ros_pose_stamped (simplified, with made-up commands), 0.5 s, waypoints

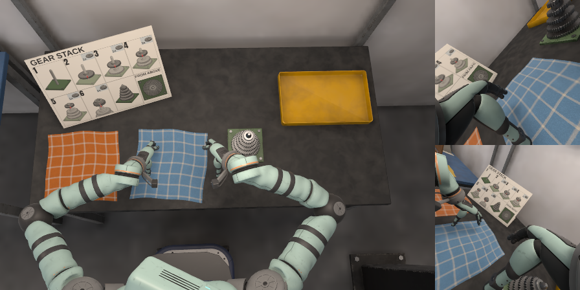R 461 -102 218, -10 23 -97, 93 36 -1, 81, tips 13 -11 103, 17 88 105, 3 89 105. L 503 102 71, -2 -8 -100, -97 26 0, 81, tips 13 10 103, 18 -89 104, 4 -89 105. Base. Camera 184 -89 1399, 27 -3 -96, -4 -100 2
right_pose: {position: {x: 0.4612, y: -0.1022, z: 0.2180}, orientation: {x: -0.562, y: -0.817, z: -0.067, w: 0.110}}
right_gripper: {position: 0.0806}
right_thumb: {thumb_x: 0.0127, thumb_y: -0.0107, thumb_z: 0.1032}
right_index: {index_x: 0.0173, index_y: 0.0877, index_z: 0.1047}
right_middle: {middle_x: 0.0031, middle_y: 0.0895, middle_z: 0.1052}
left_pose: {position: {x: 0.5031, y: 0.1022, z: 0.0711}, orientation: {x: 0.609, y: -0.792, z: 0.024, w: 0.034}}
left_gripper: {position: 0.0806}
left_thumb: {thumb_x: 0.0127, thumb_y: 0.0102, thumb_z: 0.1033}
left_index: {index_x: 0.0177, index_y: -0.0893, index_z: 0.1042}
left_middle: {middle_x: 0.0037, middle_y: -0.0890, middle_z: 0.1053}
base: {forward: 0.0000, left: 0.0000, turn_left: 0.000}

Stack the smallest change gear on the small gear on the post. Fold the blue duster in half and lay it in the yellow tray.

right_pose: {position: {x: 0.4672, y: -0.0955, z: 0.1886}, orientation: {x: -0.599, y: -0.794, z: -0.056, w: 0.090}}
right_gripper: {position: 0.0729}
right_thumb: {thumb_x: 0.0127, thumb_y: -0.0030, thumb_z: 0.1042}
right_index: {index_x: 0.0173, index_y: 0.0793, index_z: 0.1048}
right_middle: {middle_x: 0.0031, middle_y: 0.0799, middle_z: 0.1052}
left_pose: {position: {x: 0.5095, y: 0.1191, z: 0.0581}, orientation: {x: 0.631, y: -0.776, z: 0.017, w: 0.019}}
left_gripper: {position: 0.0738}
left_thumb: {thumb_x: 0.0127, thumb_y: 0.0026, thumb_z: 0.1044}
left_index: {index_x: 0.0177, index_y: -0.0825, index_z: 0.1053}
left_middle: {middle_x: 0.0037, middle_y: -0.0800, middle_z: 0.1053}
base: {forward: 0.0002, left: -0.0003, turn_left: 0.000}
